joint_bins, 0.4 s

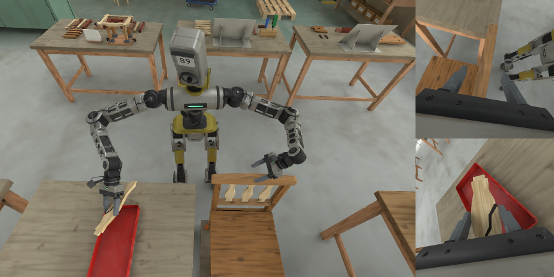R joints 44 74 -51 106 -138 48 80, 547 -400 966, 77 -7 -64, -41 -82 -40, 57. L joints 67 68 -60 90 125 -84 107, 438 270 1029, -4 -71 -71, -100 6 -1, 72. Torso joints 425. Base. Camera 899 -36 1870, -63 9 -77, 9 100 4

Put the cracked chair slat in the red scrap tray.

166 66 108 50 111 128 35 109 119 171 134 179 138 197 186 167 128 128 128 128
